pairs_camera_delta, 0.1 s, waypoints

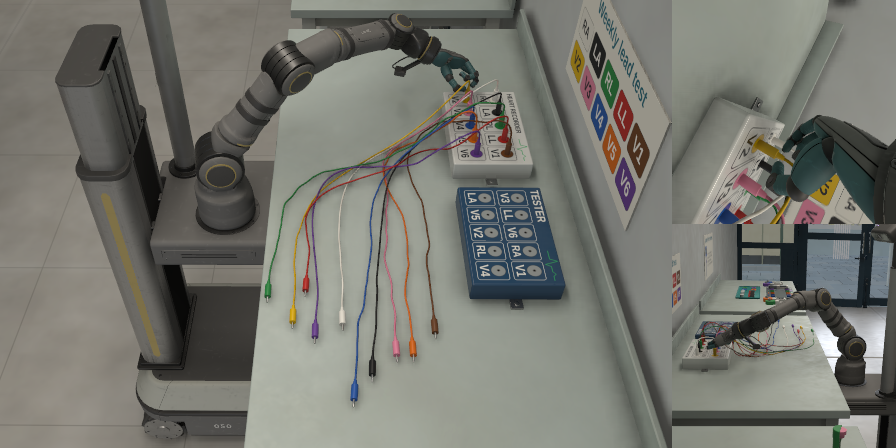R 309 -310 1666, 50 86 -13, 79 -39 47, 9, tips 14 25 91, 15 55 91, 5 37 60. Base. Camera 1917, -1 -69 -72

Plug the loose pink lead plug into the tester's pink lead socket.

position x=-40 y=-61 z=-14 rotation rx=-0.1 ry=+0.0 rz=+0.0 grip=+1 thumb thumb_x=+0 thumb_y=-1 thumb_z=+0 index index_x=+0 index_y=+1 index_z=+0 middle middle_x=+0 middle_y=-1 middle_z=+1 | base forward=+0 left=+0 turn_left=+0.0
